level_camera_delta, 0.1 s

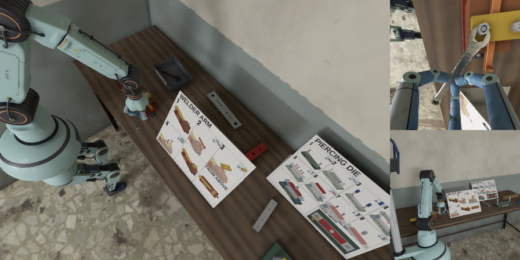R -209 837 530, -3 100 -1, 99 3 10, 8, tips 0 -19 133, 7 5 133, -7 5 133. Base. Camera 930, 5 88 48, 100 -6 0

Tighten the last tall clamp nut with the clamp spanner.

R500500503500500500492t500504498i496497497m504497497 B500500500
